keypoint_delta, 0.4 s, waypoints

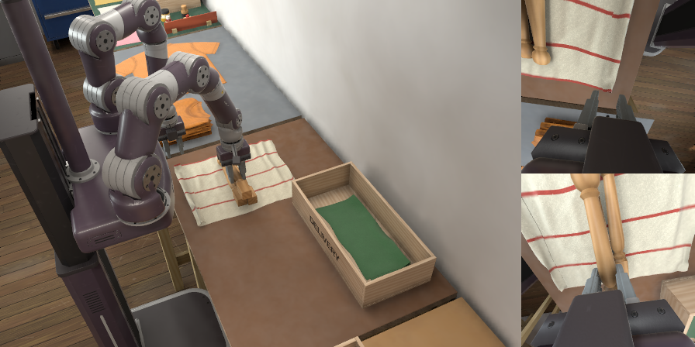R -140 1039 1164, 1 100 -3, 93 0 37, 29. L -359 1037 1306, 0 100 0, -93 0 -37, 35. Base. Camera 1923, -4 66 75, 100 6 0

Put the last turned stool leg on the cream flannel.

R497522539509500504490500496 L500500500500500500500500500
